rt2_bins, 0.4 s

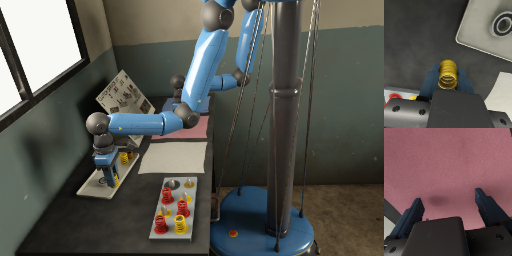R 390 10 830, 0 0 -100, 0 -100 0, 94. L 352 599 906, 1 1 -100, 37 -93 0, 31. Base. Camera -333 1206 1545, 43 -77 -48, -89 -44 -9

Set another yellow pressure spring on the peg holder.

0 128 128 128 128 128 128 0 63 130 127 128 128 128 186 128 128 128
